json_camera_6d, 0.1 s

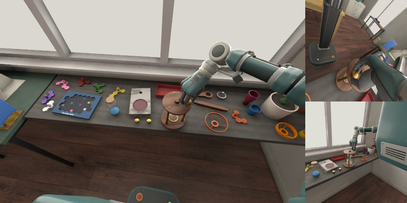R 165 0 584, 1 60 80, -87 40 -29, 19, tips 16 31 124, 24 64 125, 6 64 125, -10 43 56, -22 42 50. Base. Camera 665, 0 -60 -80
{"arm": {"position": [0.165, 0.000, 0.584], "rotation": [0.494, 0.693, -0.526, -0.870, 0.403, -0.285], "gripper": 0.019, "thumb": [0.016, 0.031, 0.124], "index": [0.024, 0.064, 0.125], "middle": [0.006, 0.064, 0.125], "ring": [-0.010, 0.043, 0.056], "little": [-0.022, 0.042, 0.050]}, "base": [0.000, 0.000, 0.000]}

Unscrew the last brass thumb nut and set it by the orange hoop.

{"arm": {"position": [0.163, 0.000, 0.585], "rotation": [0.805, 0.467, -0.366, -0.593, 0.652, -0.472], "gripper": 0.004, "thumb": [0.013, 0.040, 0.122], "index": [0.023, 0.060, 0.124], "middle": [0.006, 0.060, 0.123], "ring": [-0.010, 0.043, 0.056], "little": [-0.022, 0.042, 0.050]}, "base": [0.000, 0.000, 0.000]}
